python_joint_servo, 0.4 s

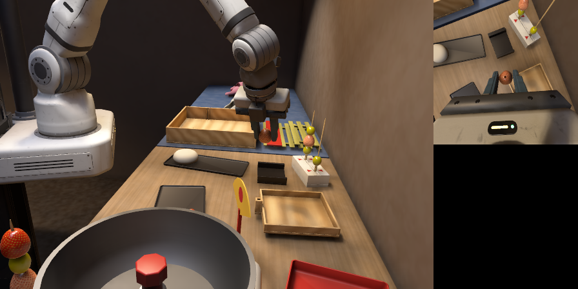R joints 38 30 109 39 45 62, 528 -234 170, 31 33 -89, 78 -63 4, 31. Torso joints 546. Camera 222 -904 411, 25 90 -35, 97 -26 3
arm.servo_j([0.656, 0.523, 1.904, 0.681, 0.792, 1.080])
arm.gripper.move(0.031)
torso.move(0.546)

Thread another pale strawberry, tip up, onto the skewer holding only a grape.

arm.servo_j([0.546, 0.555, 1.738, 0.756, 0.747, 1.420])
arm.gripper.move(0.030)
